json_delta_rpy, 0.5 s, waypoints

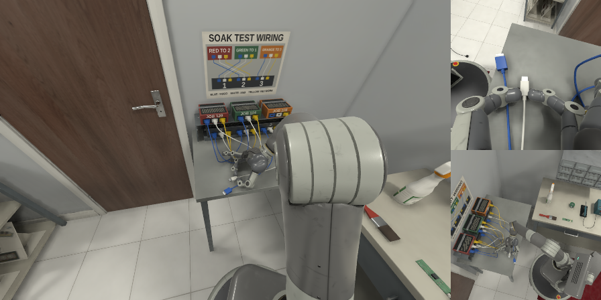R 455 274 9, -30 57 -76, 81 58 11, 10, tips 0 -20 157, 30 126 155, 0 13 159, -30 126 156. Base. Head 17 41. Camera 36 206 559, 71 20 -67, 28 -96 1

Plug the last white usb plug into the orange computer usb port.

{"arm": {"position": {"x": -0.4, "y": 0.3, "z": 21.9}, "rotation": {"roll": -0.2, "pitch": 0.5, "yaw": 0.1}, "grip": 0.00, "thumb": {"thumb_x": 0.0, "thumb_y": 18.7, "thumb_z": -10.0}, "index": {"index_x": 0.0, "index_y": 0.3, "index_z": -0.3}, "middle": {"middle_x": 0.0, "middle_y": -28.7, "middle_z": -19.8}, "ring": {"ring_x": 0.0, "ring_y": 0.9, "ring_z": -0.9}}, "base": {"forward": 0.3, "left": 0.0, "turn_left": 0.0}}
